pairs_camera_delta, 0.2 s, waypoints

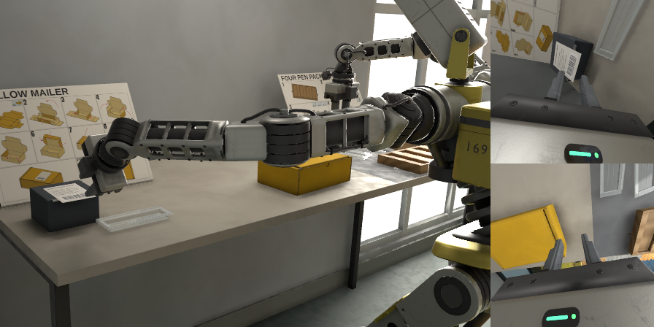R 292 -131 1723, -4 96 27, 74 -15 66, 35. L -326 41 1155, -52 41 75, 36 90 -24, 30. Base. Camera 474, 4 -96 -26

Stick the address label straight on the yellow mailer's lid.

R: position x=+0 y=+0 z=+0 rotation rx=+0.1 ry=+0.0 rz=+0.0 | L: position x=+0 y=+0 z=+1 rotation rx=-0.2 ry=+0.0 rz=-0.1 | base forward=+0 left=+0 turn_left=+0.0
